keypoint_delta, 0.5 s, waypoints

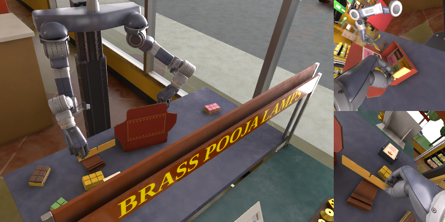R -308 869 811, 3 100 2, 63 0 -77, 0, tips 15 41 124, 24 55 125, 5 54 125, -10 41 58, -21 40 53. L 43 814 1097, 6 99 -15, 91 0 41, 0, tips 15 -39 124, 25 -52 125, 6 -54 125, -10 -43 56, -22 -42 51. Base. Camera 963, 4 60 80, 100 -7 0

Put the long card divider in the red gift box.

R541459604502499501499499499t501513495i498493497m500493497r499503497l500501498 L500500500t502487496i497508496m500506497r500500500l500500500 B500500500
